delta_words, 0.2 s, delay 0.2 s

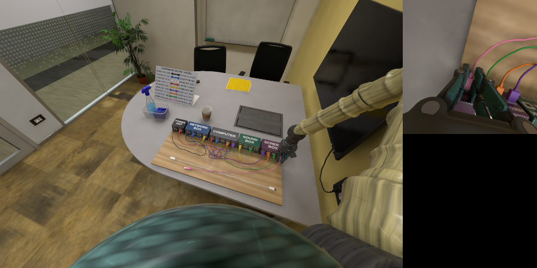R 506 821 512, -1 100 -7, -94 2 33, 14. Camera 887, 0 75 66, 100 0 0

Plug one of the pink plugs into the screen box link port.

R left 5 near 12 tipaway 0 close 14
